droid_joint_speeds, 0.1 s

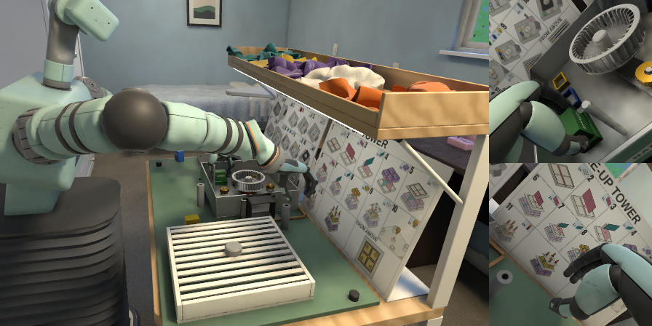R joints 112 82 -106 106 64 -47 86, 638 -296 144, 24 0 -97, 97 0 24, 33, tips 13 17 104, 17 62 105, 4 62 105. L joints 63 35 -46 115 72 -124 115, 526 66 50, 0 -5 -100, -100 -5 1, 32, tips 10 -18 104, 16 -62 105, 3 -63 105. Torso joints 156. Base. Camera 296 -978 521, 27 89 -37, 96 -27 4

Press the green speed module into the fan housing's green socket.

[0.00, 0.00, 0.00, -0.01, 0.00, 0.01, 0.00, 0.59, 0.000, 0.000, 0.000, 0.000, 0.000, 0.000, 0.000, 0.000, 0.000, 0.13, 0.01, 0.06, 0.02, 0.24, -0.18, 0.12, 0.52, 0.005, 0.048, 0.000, 0.007, -0.040, 0.000, 0.000, -0.040, 0.000, 0.001, 0.000, 0.000, 0.00]
